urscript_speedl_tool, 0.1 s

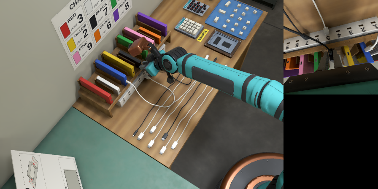R -62 1092 754, -58 71 40, -57 0 -82, 16. Camera 1199, -6 87 49, 100 6 0

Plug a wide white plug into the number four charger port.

speedl(in_tool([-0.006, -0.003, -0.167, -0.08, 0.01, -0.06]), a=5)
rq_move(218)
